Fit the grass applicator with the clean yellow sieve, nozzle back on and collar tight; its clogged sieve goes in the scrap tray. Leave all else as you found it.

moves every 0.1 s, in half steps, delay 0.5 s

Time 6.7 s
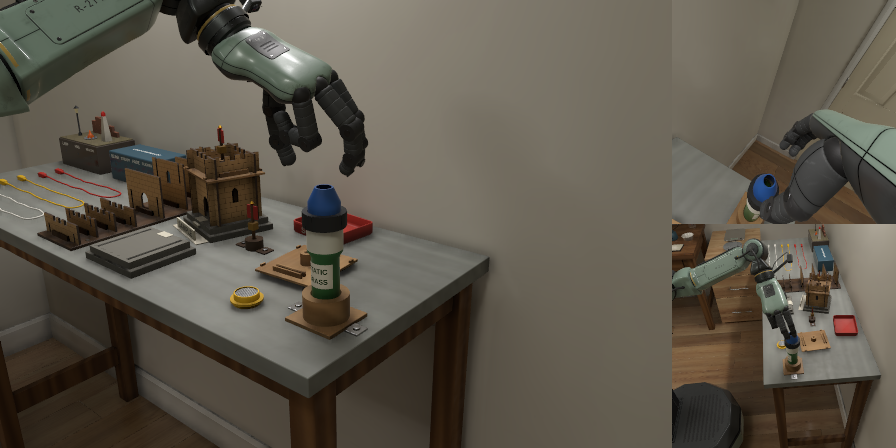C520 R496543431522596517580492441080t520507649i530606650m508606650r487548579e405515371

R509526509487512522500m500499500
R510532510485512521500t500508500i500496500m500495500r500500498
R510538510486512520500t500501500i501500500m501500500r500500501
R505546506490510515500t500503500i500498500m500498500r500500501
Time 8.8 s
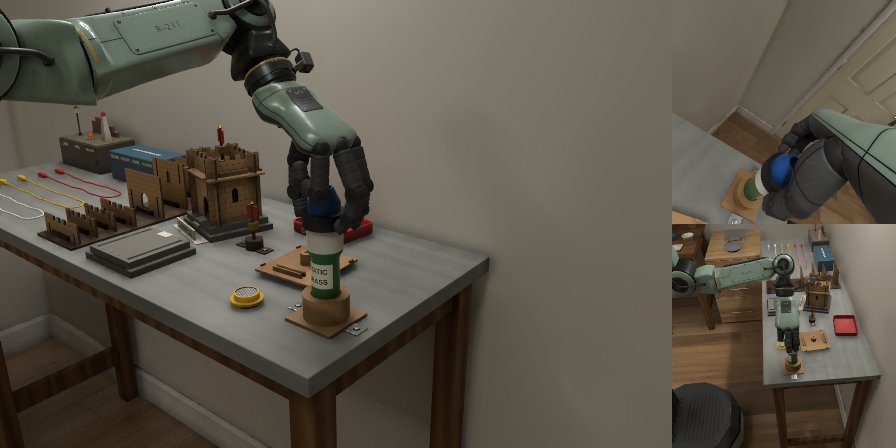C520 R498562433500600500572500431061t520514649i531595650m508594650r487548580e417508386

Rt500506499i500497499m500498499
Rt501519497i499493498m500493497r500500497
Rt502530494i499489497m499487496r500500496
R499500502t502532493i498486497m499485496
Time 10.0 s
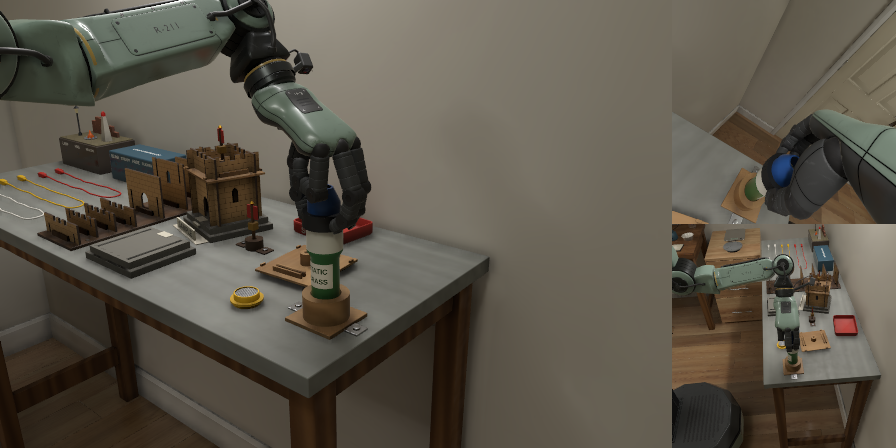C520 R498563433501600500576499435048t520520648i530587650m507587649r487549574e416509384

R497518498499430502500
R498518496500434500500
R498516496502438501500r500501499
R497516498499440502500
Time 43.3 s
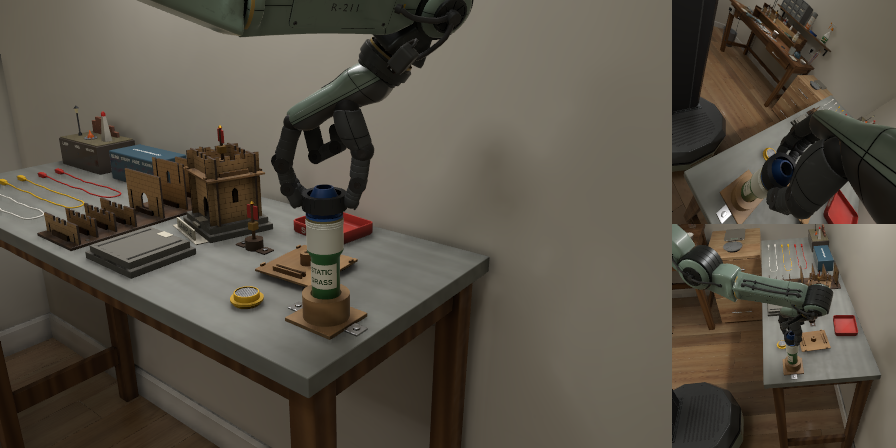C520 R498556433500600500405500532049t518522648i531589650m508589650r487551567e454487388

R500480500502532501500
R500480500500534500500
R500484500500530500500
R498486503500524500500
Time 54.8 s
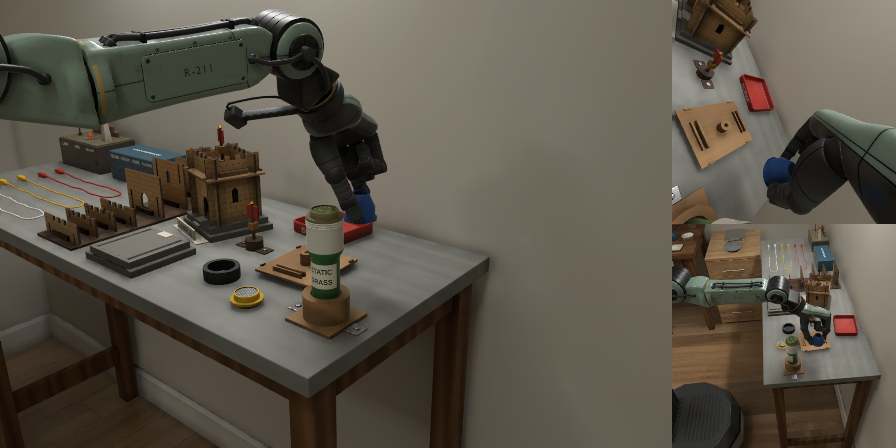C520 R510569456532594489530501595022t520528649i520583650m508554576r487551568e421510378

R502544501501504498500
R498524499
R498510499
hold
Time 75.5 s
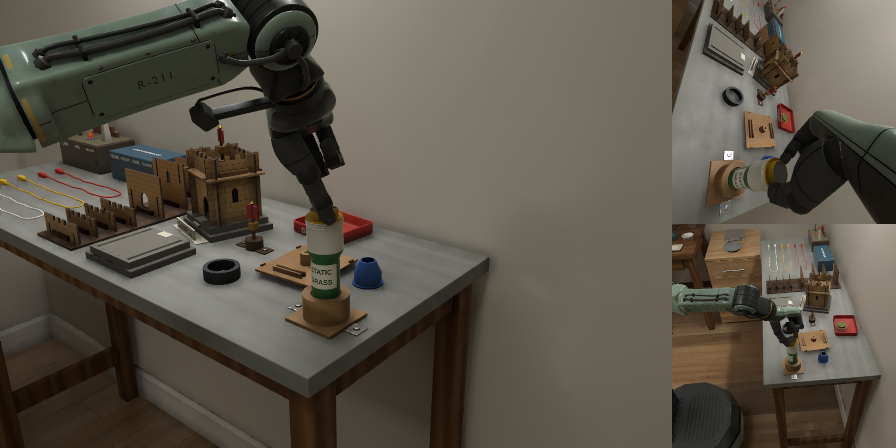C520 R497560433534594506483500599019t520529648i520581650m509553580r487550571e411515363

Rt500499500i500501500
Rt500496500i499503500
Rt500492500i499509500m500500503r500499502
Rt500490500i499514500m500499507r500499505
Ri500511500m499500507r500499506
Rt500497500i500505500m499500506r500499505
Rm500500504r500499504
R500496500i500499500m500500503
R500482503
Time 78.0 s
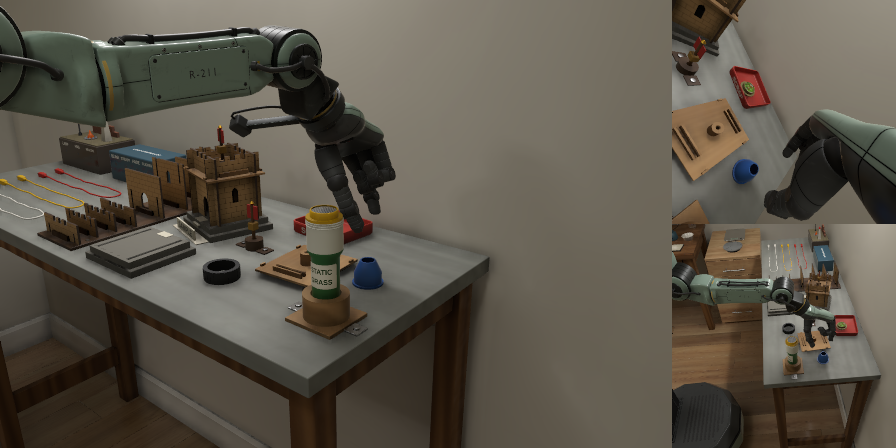C520 R512576460531594485541501591037t519518648i519595650m508552589r487548580e423507382

hold
hold
R501518498
R501534498
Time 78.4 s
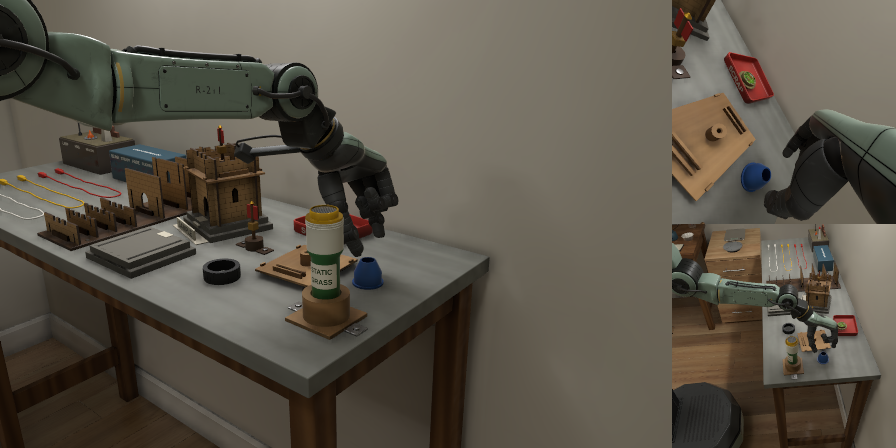C520 R513582462530594484546500589037t519518648i519595650m508552589r487548580e424506385

R500548500
R500554500
R498546499
R500528500
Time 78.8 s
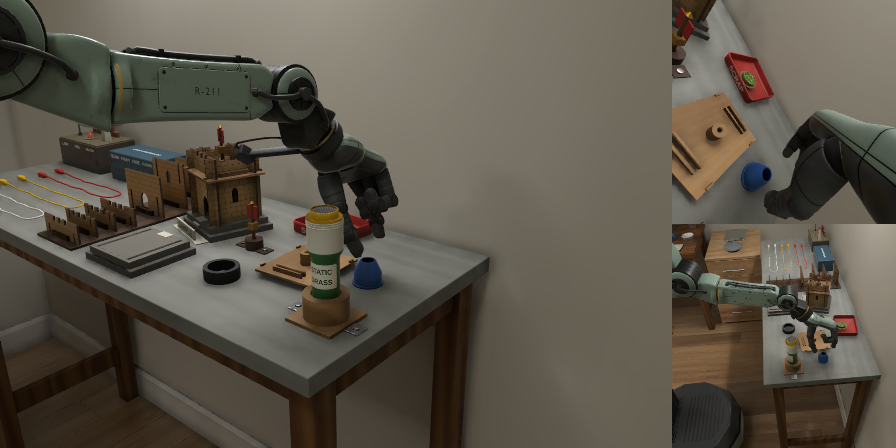C520 R513582462531594484546500589037t519518648i519595650m508552589r487548580e424506385

R498514499
hold
R500498500
hold
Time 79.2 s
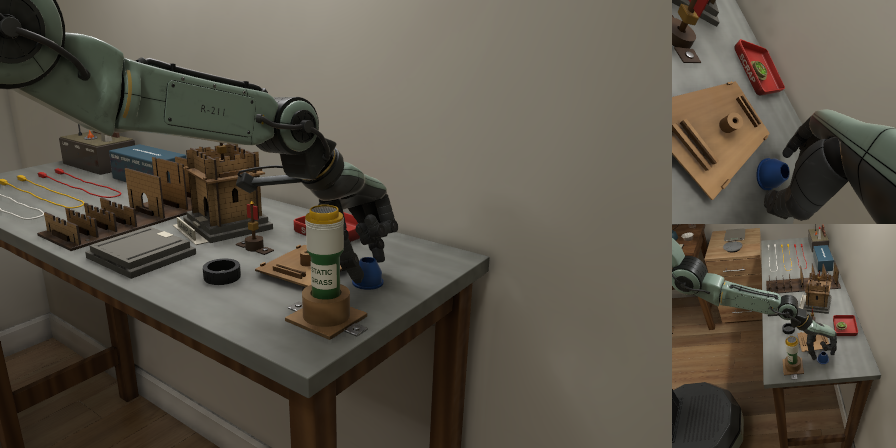C520 R513594462530594484546500589037t519518648i519595650m508552589r487548580e428503389

Rt500501500i500498500
Rt500505500i500495500
Ri500495500
Ri500495500
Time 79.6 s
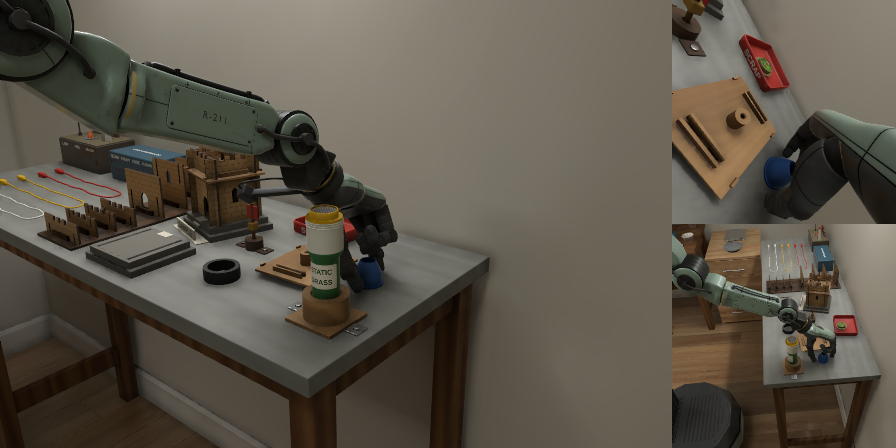C520 R513596462531594484546500589037t519518648i519595650m508552589r487548580e429503389

Rt500503500i500495500
Rt500503500i500495500
Rt500503500i500495500
Rt500504500i500495500
Rt500504500i500495500
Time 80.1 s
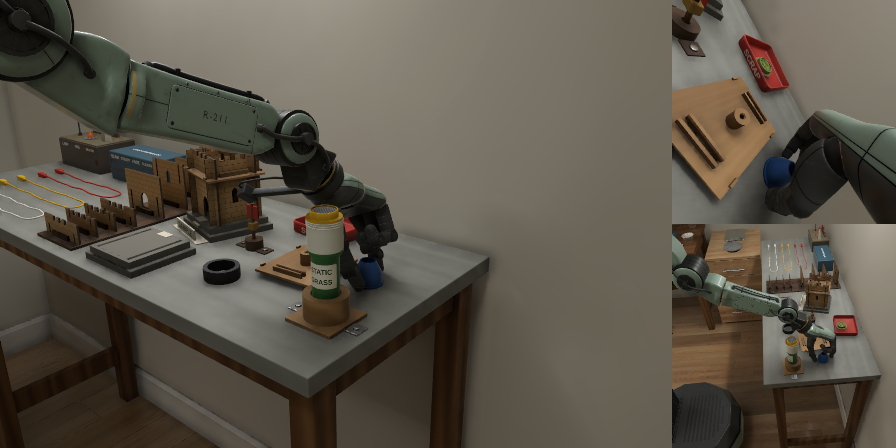C520 R513596462531594484546500589031t519522648i519591650m508552589r487548580e429503389

Rt500504500i501494500
Rt500502500i500496499
Rt501507499i501492498m500500498r500501498
Rt501512498i501488497m500500496r500500496
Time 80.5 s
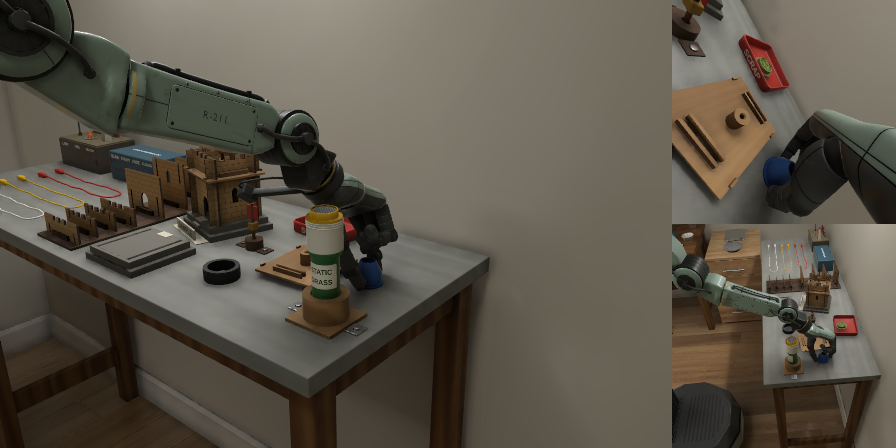C520 R513596462531594484546500589025t519525648i520585650m508552589r487548580e429503389

Rt501513497i502488497
R500498500t501514497i502487497m500500496r500500496
R500486500m500500496r500500497
R498472499m500500496r500500497
R496452495500494500500m500500496r500501497
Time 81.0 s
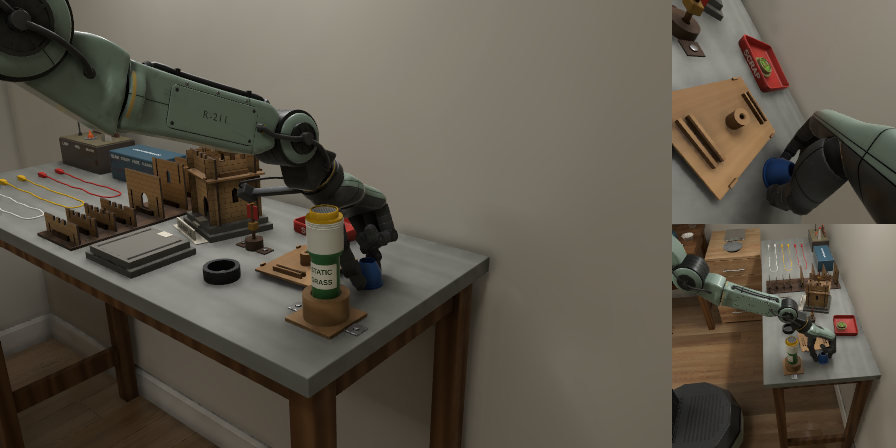C520 R513596462531594484546500589023t519526649i520582650m508553588r487549579e429503389

R495436489500486500500
R493424483500478500500m500500496r500501497
R487420476500474500500
R485418472500470500500m500501497r500501497
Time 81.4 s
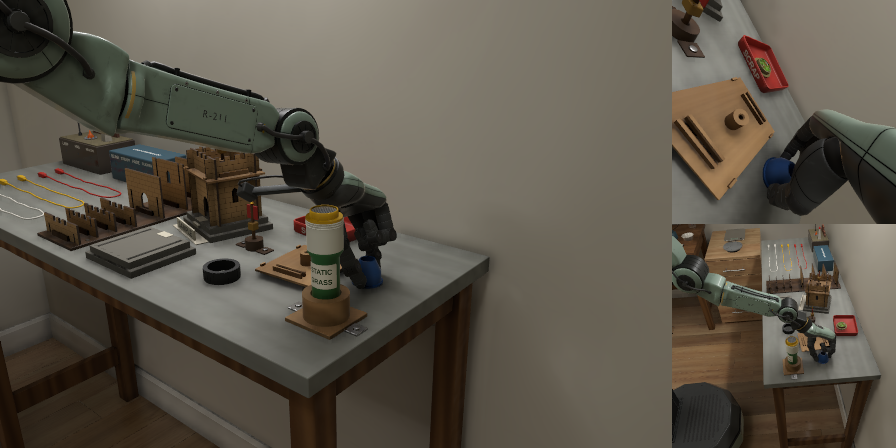C520 R513594462531594484546500589022t519527648i520582650m508553583r487548574e427504388

R483416469499466502500
R479416461499464502500
R475420453499462502500m500501499r500501499
R468430441499464502500
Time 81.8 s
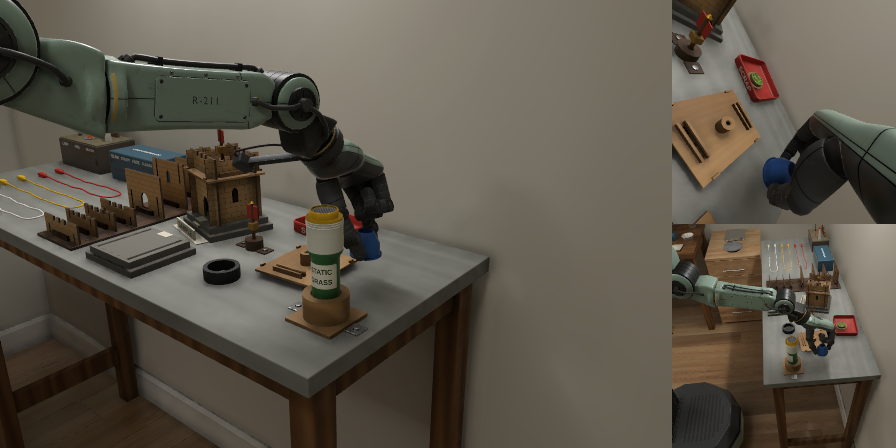C520 R512581460532594488537500593021t519527648i520582650m508553579r487550571e423508382

R463452428499468502500
R462474425499472502500
R469492439498480503500
R479502461498490503500
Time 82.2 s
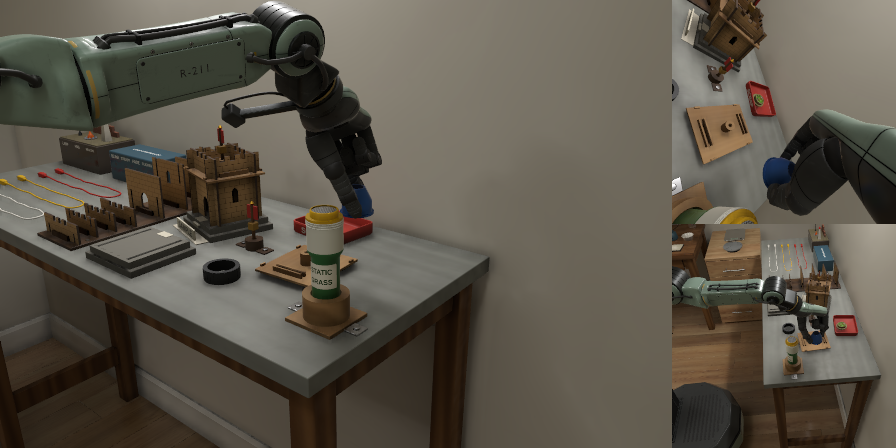C520 R507560452535594497509499600022t519527648i520582650m508554577r487551568e418512372

R493504483
hold
hold
hold
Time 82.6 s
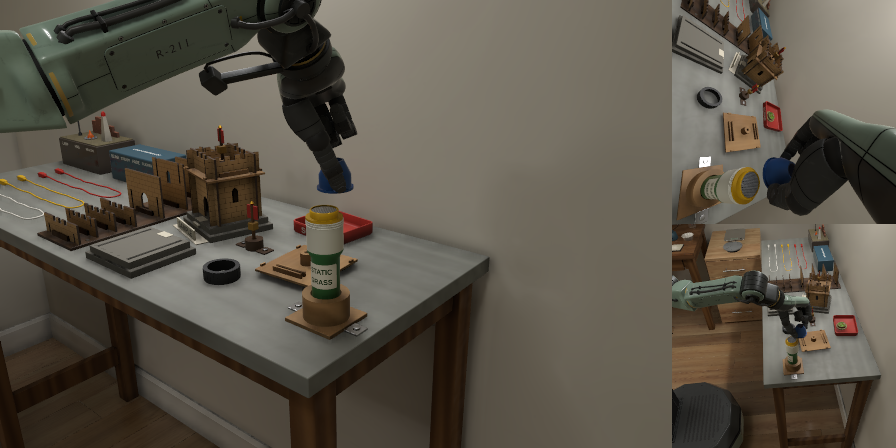C520 R499551437535593506486499599022t519527648i520582650m508554576r487551568e413514365

R498516499
R498528499
R500528500
R500520500
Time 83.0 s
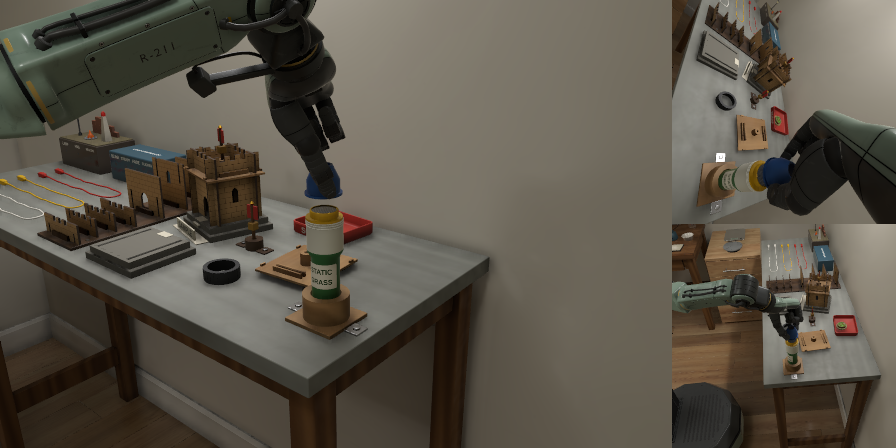C520 R497551434534594506483500599022t519527648i520582650m508554576r487551568e412515364

R500516500
R500512500
R500508500
hold
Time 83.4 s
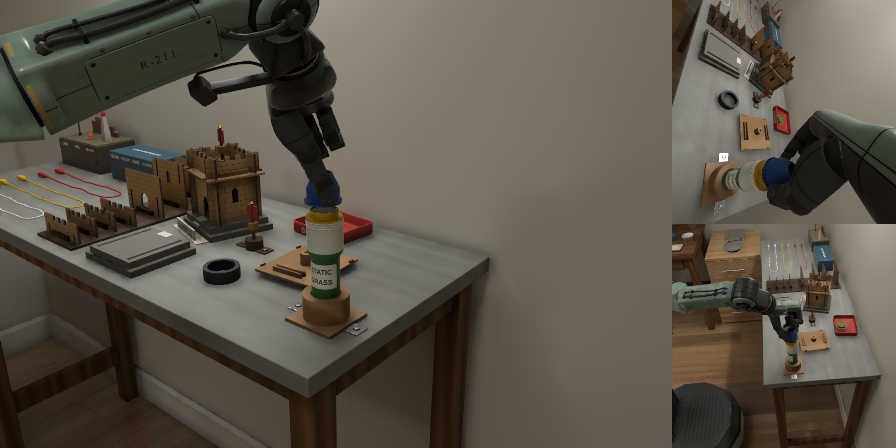C520 R497555433534594506483500599022t519527648i520582650m508554576r487551568e412515363

hold
Rt501507499i501494499
Rt501500500i500499500
Rt500499500i500501500
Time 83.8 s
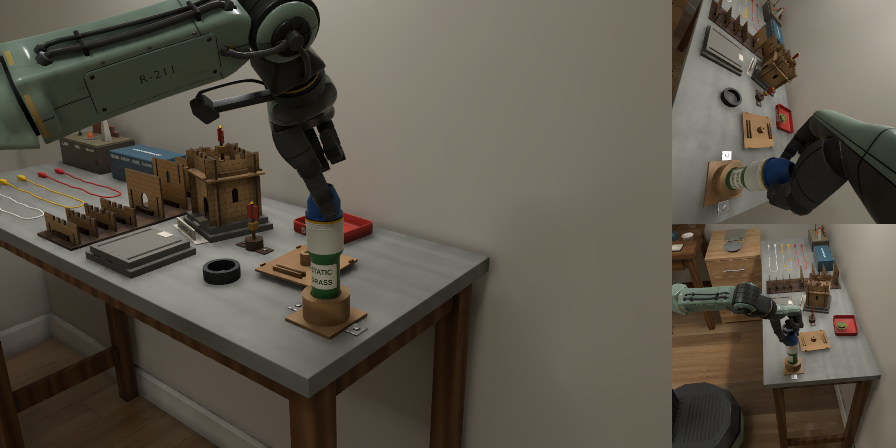C520 R497559433534594506483500599022t519527648i520582650m508554576r487551568e411515363

hold
Rt500499500i500501500
Rt500499500i500501500
Rt500495500i500505500m500500501r500500501
Rt500492500i500510500m500499506r500498506
Rt500494500i499508500m500499507r500499506
Rt500498500m500500507r500499506
Ri500501500m500500507r500499506
Rm500499506r500499506
R500492500m500499505r500499504
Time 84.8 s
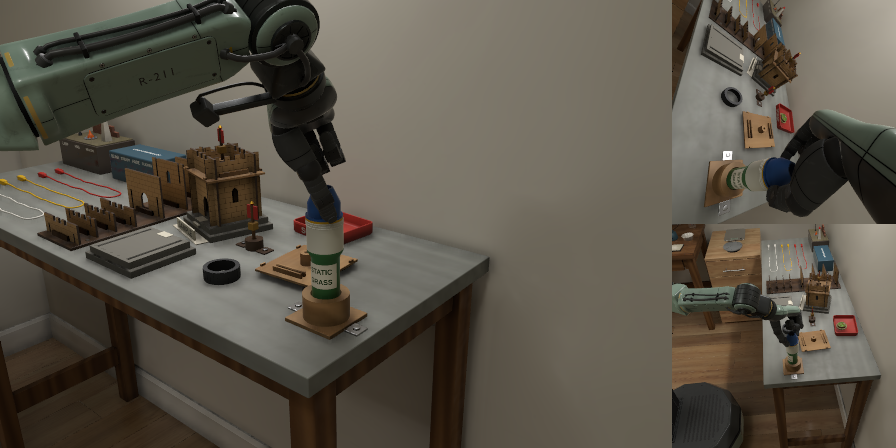C520 R497559433534594506483500599029t519523649i520587650m508554576r487551568e411515363

R500480500
R500466500
R500454500
R500454500
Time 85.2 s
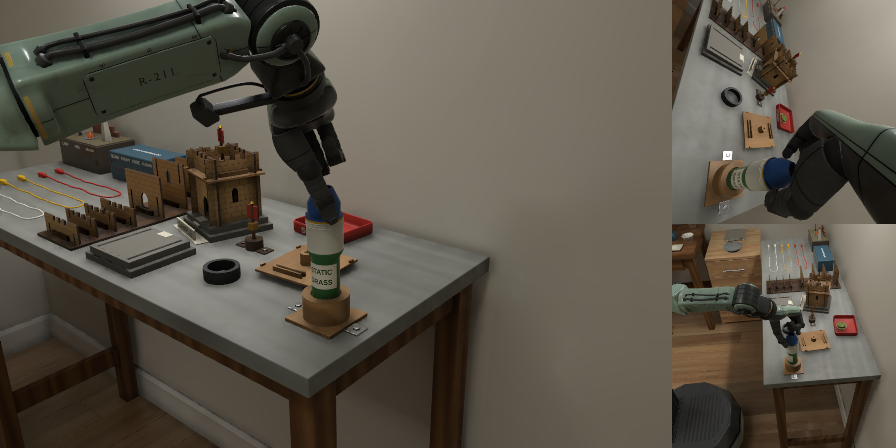C520 R497559433534594506483500599036t519519649i519593650m508553586r487549576e411515363

R500464500
R500478500
hold
R500498500
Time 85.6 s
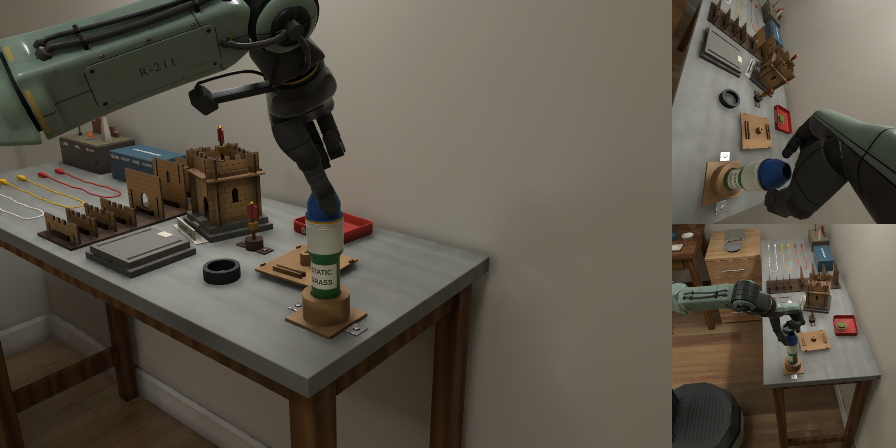C520 R497555433534594506483500599035t519519649i520593650m508553589r487549579e412515363

hold
hold
Rt500499500i500502500m500500501
Rt500492502i502510502m499501514
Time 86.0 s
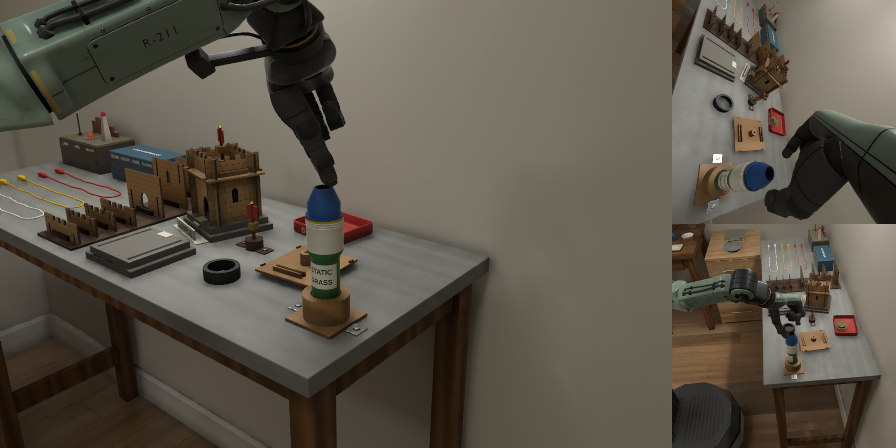C520 R497546433534594506483500599035t519519649i520593650m508553589r487549579e413514364

Rt500481501i505521501m498511537
Rt501477500i507522500m499545554
Rt501476498i508518499m501569545
Ri506510499m502561523
Rt500492498i504508498m502530503
Ri502504499m501511499
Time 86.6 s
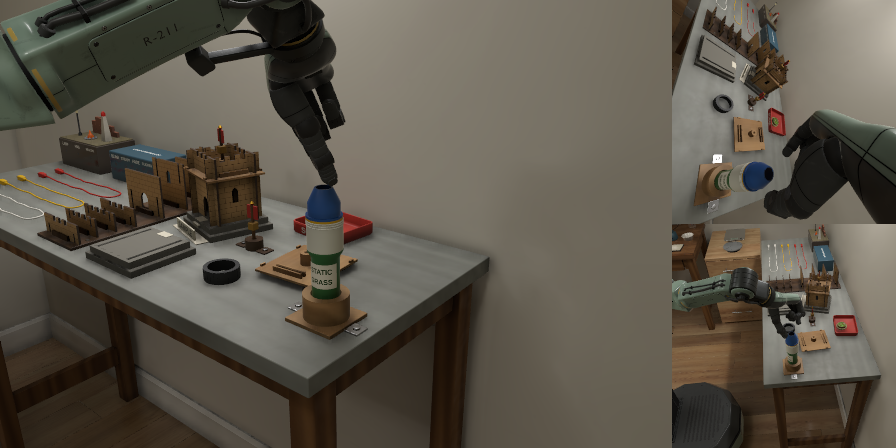C520 R497546433534594506483500599049t519511650i522604652m507553605r487549579e413514364

hold
hold
hold
hold
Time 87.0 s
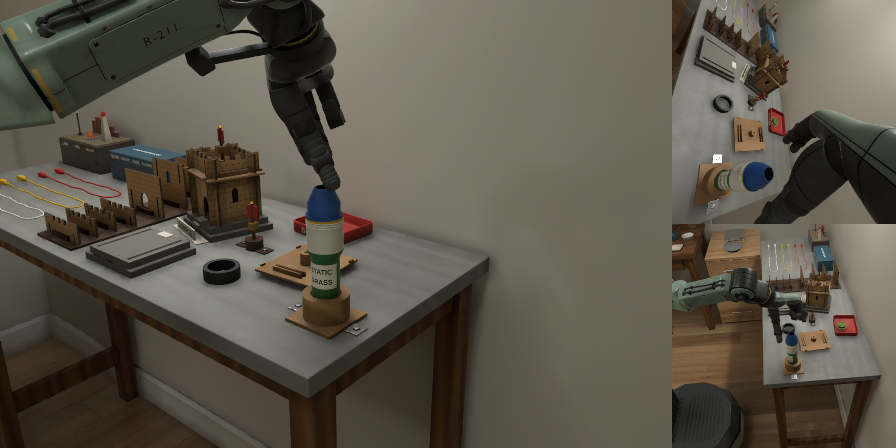C520 R497546433534594506483500599115t520488648i530623650m508622650r487549579e413514364

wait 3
R486510510499498502500t500507501i500498500m500498500
R469522520498496503500t500510501i500495501m500494500
R448534529497492508500t500513501i500492500m500491500
R430542537496488512500t499511500i500491500m500489500
R428550543495484514500t499511500i500490500m500489500
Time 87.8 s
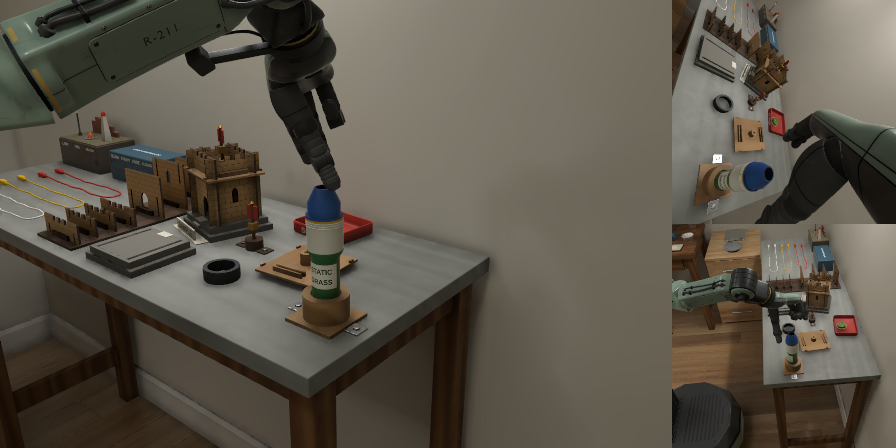C520 R497546433534594506483500599115t520487647i531625649m508625650r487549579e413514364

R433554546494482515500t500506500i500490500m500489500
R438560550493480520500t500506500i500489500m500495500
R442564555495480521500i500495500m500495500
R447564558496480519500t500502500i500500501m500499500
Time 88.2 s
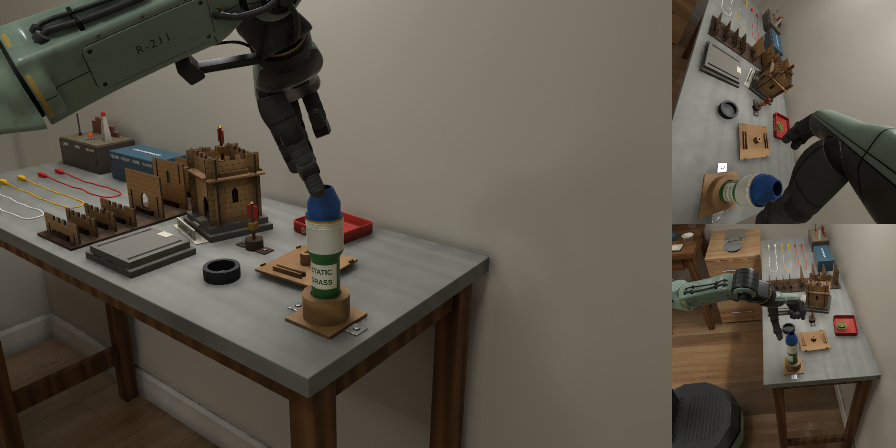C520 R488552438530595506479501598100t520499649i531618650m508618650r487549579e410515365

R449562559495482518500t500506500i500499500m500497500
R449560559496484517500t500501500m500499500
R453554557498486513500m500497500
R462540547499492509500i500499500
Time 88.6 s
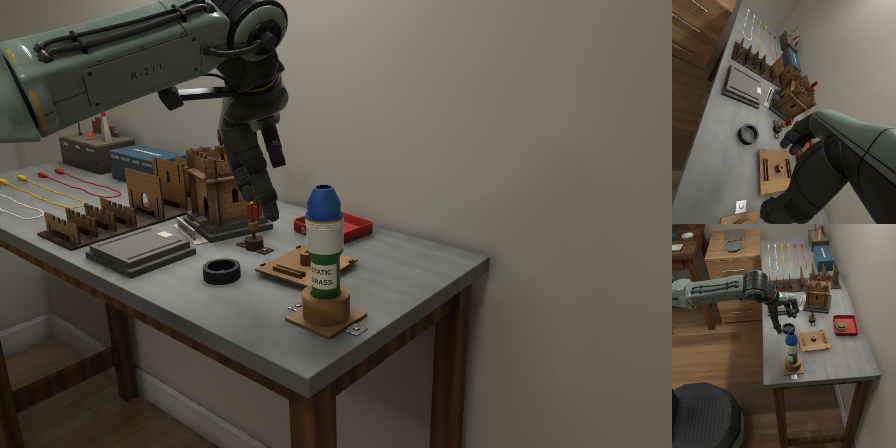C520 R475563447519598504467503594081t520507648i531607650m508607650r487549579e410515368

R476524534499496504500
R488510516
hold
R500498500
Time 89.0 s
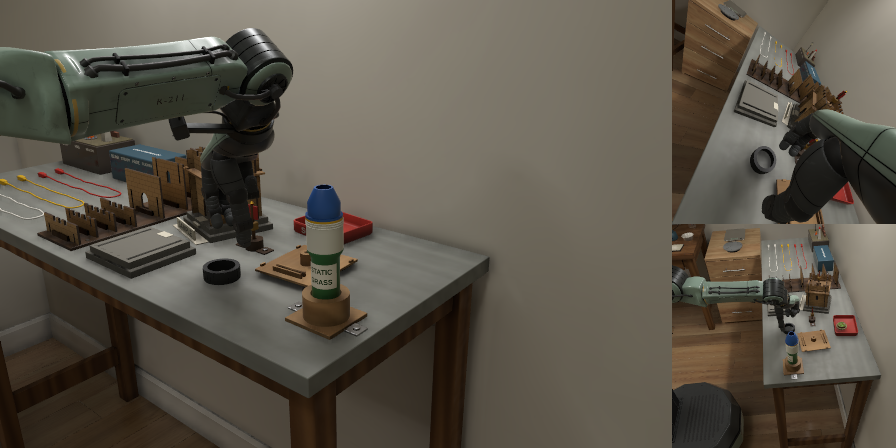C520 R461579462503600500453501588074t520511648i531603650m508605650r487549579e417510379

hold
hold
hold
R502516501
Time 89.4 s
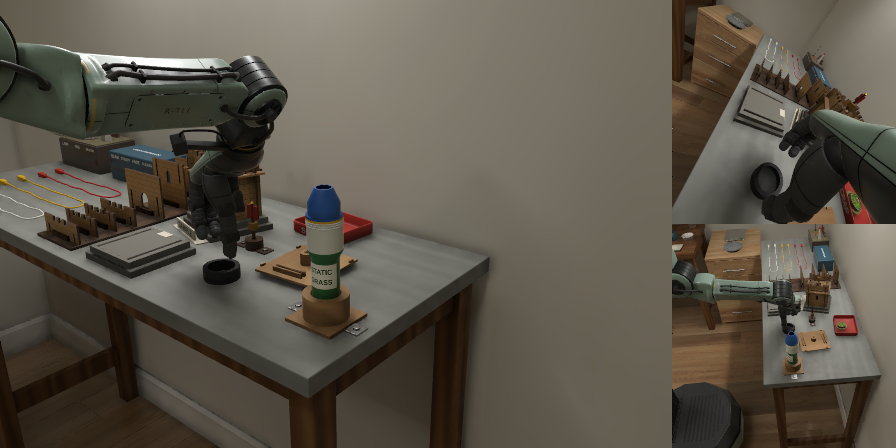C520 R456584468500600499450501587074t519510648i531603650m508603650r487549579e418509383

R502532501
R500542500
R502546501
R500540500
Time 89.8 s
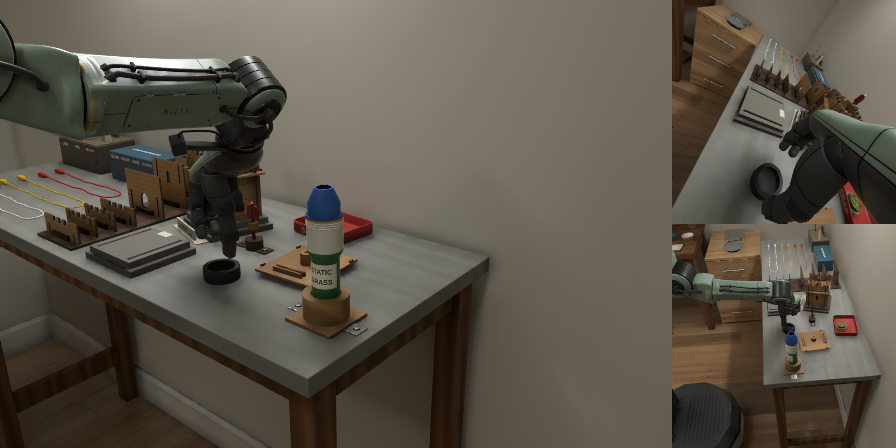C520 R456584468500600500450500587074t519510648i531603650m508603650r487549579e418509383

R500526500
R500512500
hold
hold
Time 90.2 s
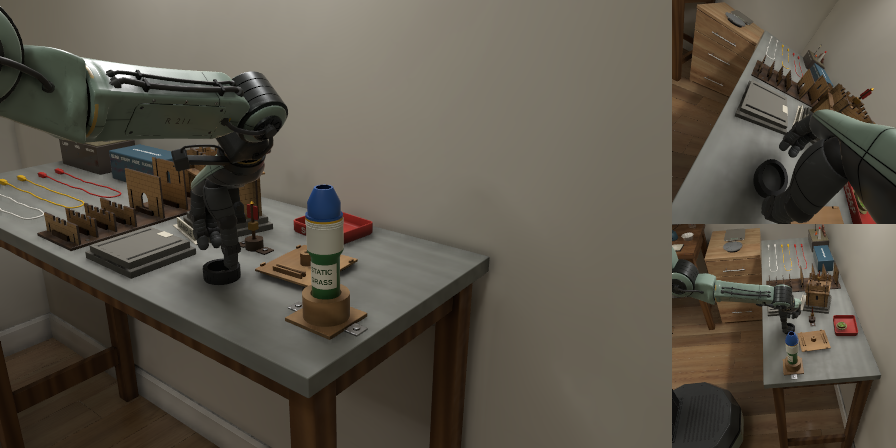C520 R456590468500600500450500587074t519510648i531603650m508603650r487549579e419508384

Rt500502500i500499500m500498500
Rt500505500i500495500m500495500
Rt500505500
Rt500505500i500495500m500495500
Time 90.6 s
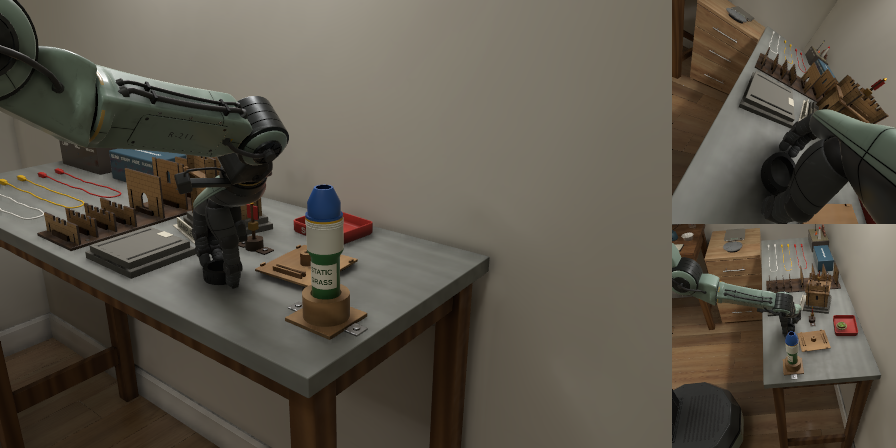C520 R456596468500600500450500587074t519510648i531603650m508603650r487549579e421507386

Rt500504500i500495500m500495500
Rt500504500i500495500m500495500
Rt500504500i500495500m500495500
Rt500504500i500495500m500495500
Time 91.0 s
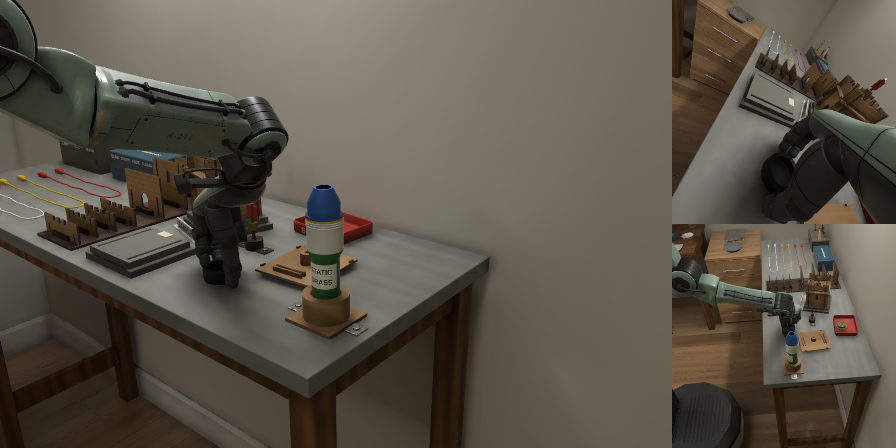C520 R456596468500600500450500587068t520513648i530600650m508600650r487549579e421507386

Rt500504500i500495500m500495500
Rt500504500i500495500m500495500
Ri500498500m500498500
Rt501516498i499493499m500494498r500500498
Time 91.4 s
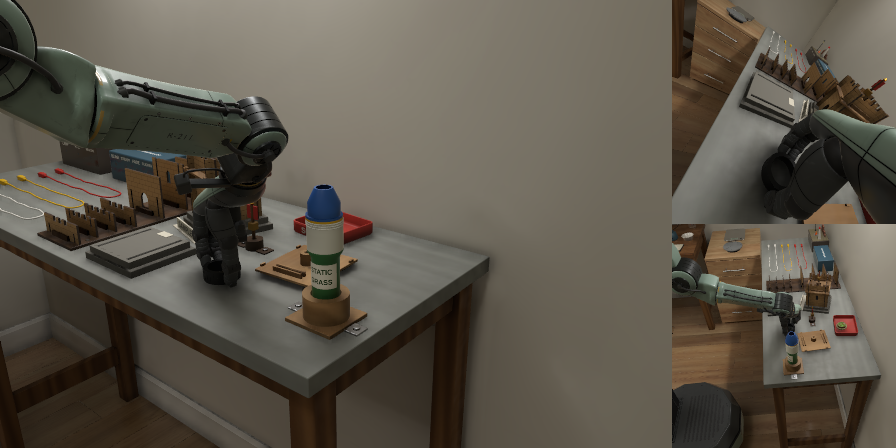C520 R456596468500600500450500587056t520518648i530593650m508593650r487549579e421507386

Rt502528494i499488497m500489496r500500496
Rt502531493i499486497m499486496
R500498500t502532493i499484497m499484496r500500497
R500488500t502531493r500500497
R501474498i498484497r500500497
R507454493500498500500r500500497
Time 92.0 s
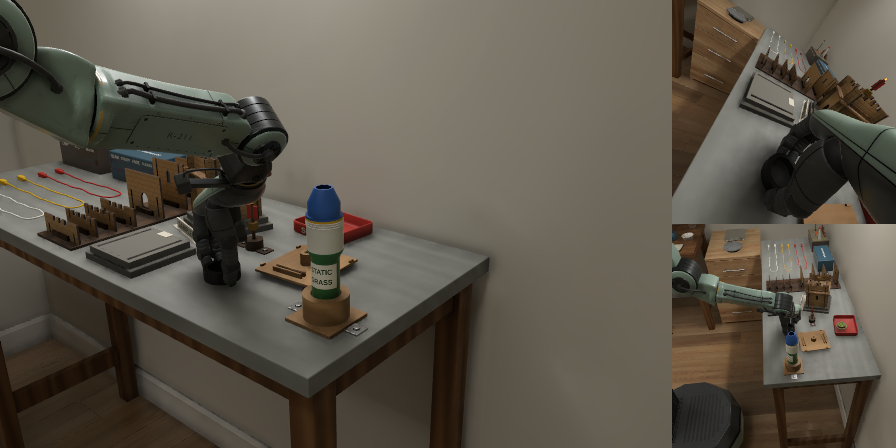C520 R456596468500600500450500587050t520521649i530589650m508590650r487549578e421507386

R512436486500494500500r500501497
R521422478500492500500
R531414470499490502500t502531492r500501497
R537414465499490502500
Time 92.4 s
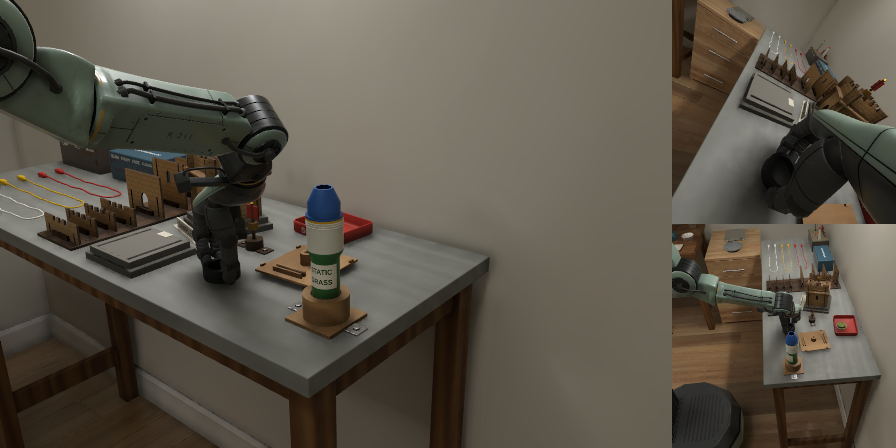C520 R456595468500600500450500587048t520522649i531589650m508589650r487549574e421507386

R541416463499488502500
R546420459499488502500r500502498
R551424455499488502500
R553430452497486500500
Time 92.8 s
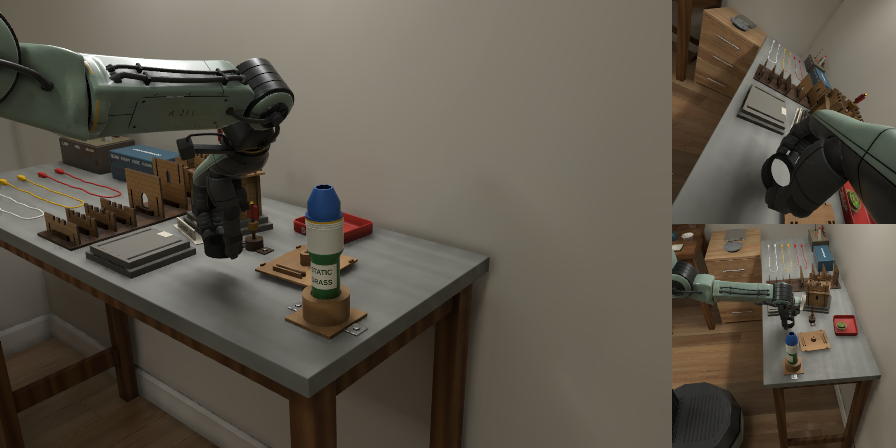C520 R460579464501600500446500584048t520522649i531589650m507589650r487550570e420509381

R560434449497486500500
R567444447499488502500
R571456445499488502500
R575474445497490500500
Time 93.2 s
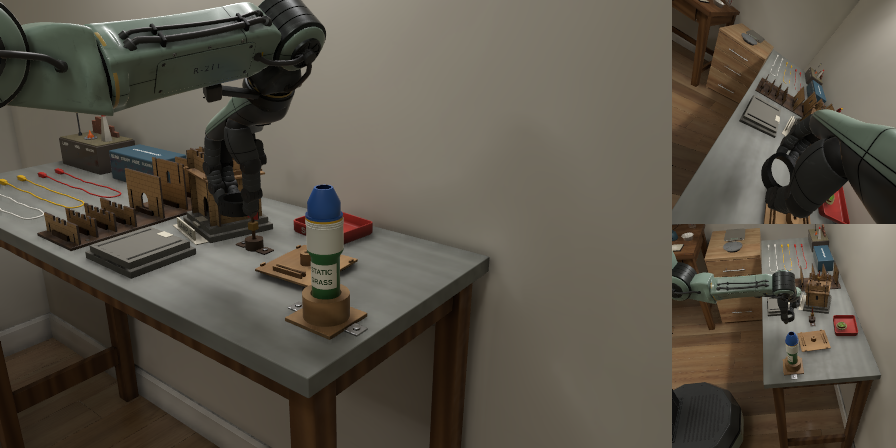C520 R469561455500600501439499579048t520522649i531589650m507589650r487551568e425507380

R574490447497492500500
R558502460497494500500
R537508475
R518506488
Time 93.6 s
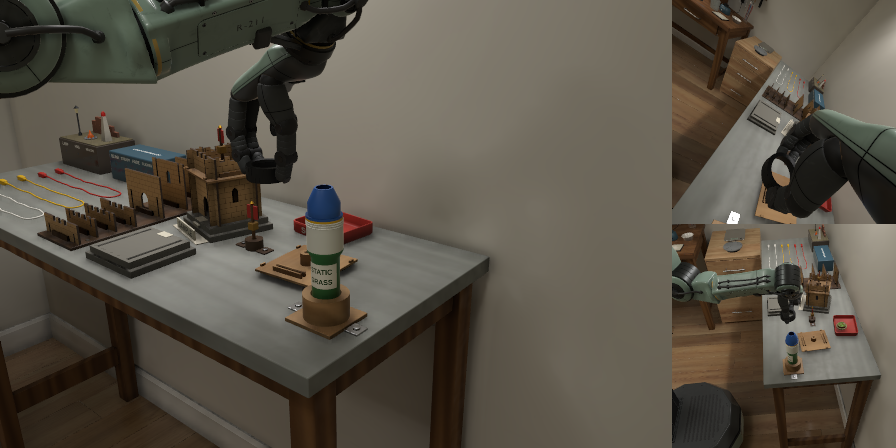C520 R480549446500600501433499574048t520522649i531589650m507589650r487552567e433504380

hold
hold
hold
R499514502501492498500
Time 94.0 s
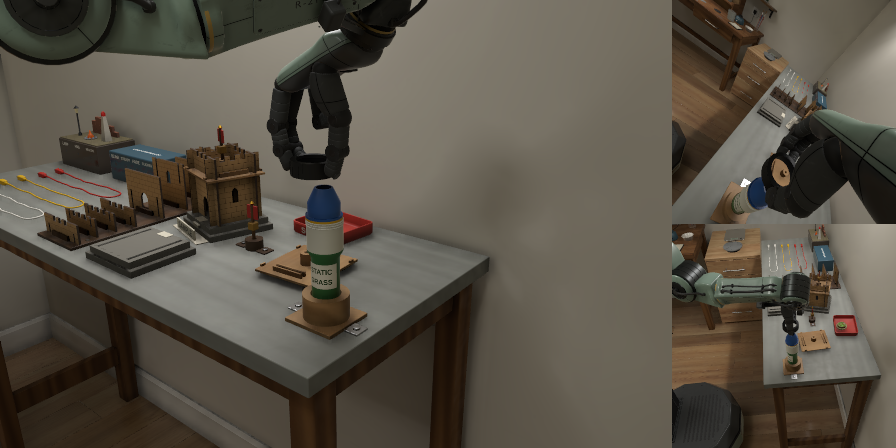C520 R496546434499600500428499569048t520522649i531589650m507589650r487552567e446497379

R497528500501486498500
R498542499500488500500
R500548500
R500538500500498500500
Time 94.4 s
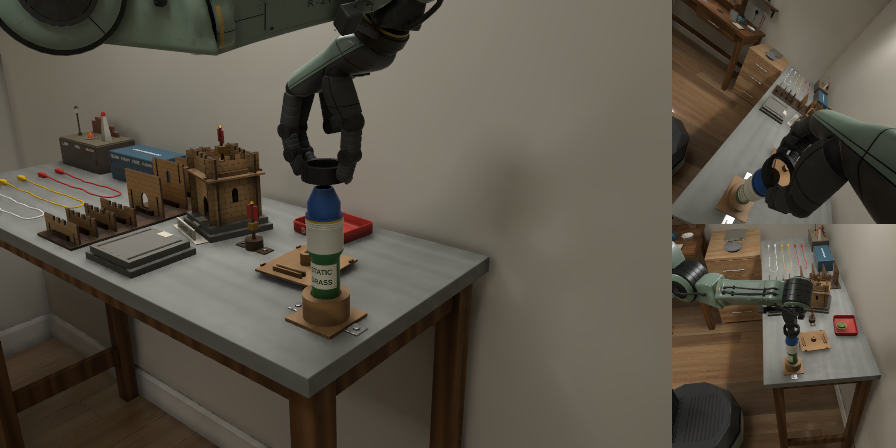C520 R498547433500600500428500569048t520522649i531589650m507589650r487552567e446496379

R500524500
R500518500
R500516500
R500510500
